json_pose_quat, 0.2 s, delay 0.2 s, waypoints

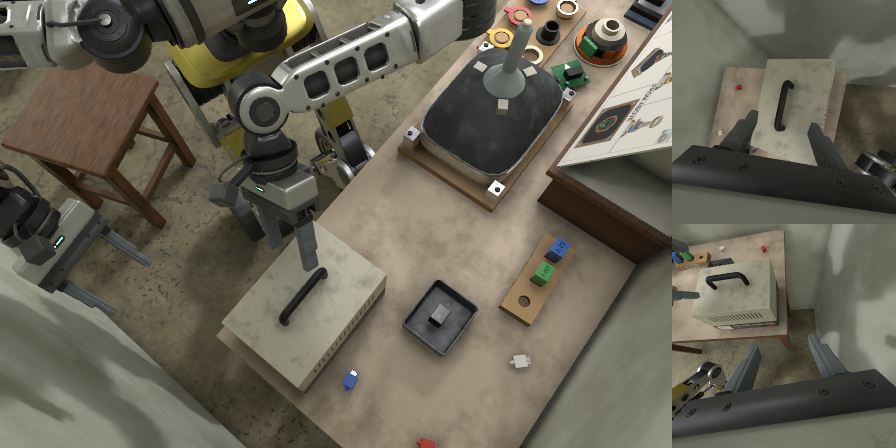R 346 -390 942, 58 28 -77, 44 -90 0, 66. L 436 -175 946, 54 -24 -81, -84 -26 -48, 70. Base. Camera 681 -221 1620, -33 16 -93, 55 83 -5
{"right": {"position": [0.346, -0.390, 0.942], "rotation": [0.076, -0.915, -0.215, -0.334], "gripper": 0.066}, "left": {"position": [0.436, -0.175, 0.946], "rotation": [0.082, -0.736, 0.601, -0.300], "gripper": 0.070}, "base": [0.000, 0.000, 0.000]}

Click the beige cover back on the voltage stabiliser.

{"right": {"position": [0.347, -0.390, 0.942]}, "left": {"position": [0.381, -0.151, 0.986], "rotation": [0.086, -0.738, 0.601, -0.295], "gripper": 0.099}}
